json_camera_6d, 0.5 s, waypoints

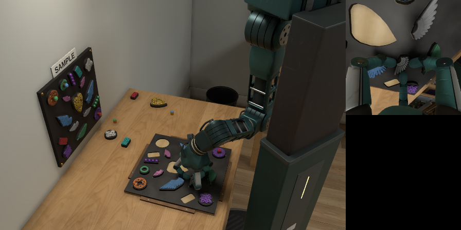R 75 225 1174, 4 81 59, 92 21 -34, 31, tips 0 -26 136, 20 11 136, -19 11 136. Base. Camera 906, 0 -79 -61
{"arm": {"position": [0.075, 0.225, 1.174], "rotation": [0.396, -0.552, 0.734, 0.917, 0.207, -0.339], "gripper": 0.031, "thumb": [0.000, -0.026, 0.136], "index": [0.020, 0.011, 0.136], "middle": [-0.019, 0.011, 0.136]}, "base": [0.000, 0.000, 0.000]}

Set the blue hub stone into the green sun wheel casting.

{"arm": {"position": [0.063, 0.159, 1.197], "rotation": [0.486, -0.526, 0.698, 0.873, 0.265, -0.409], "gripper": 0.036, "thumb": [0.000, -0.027, 0.137], "index": [0.022, 0.013, 0.136], "middle": [-0.023, 0.013, 0.136]}, "base": [0.000, 0.000, 0.000]}
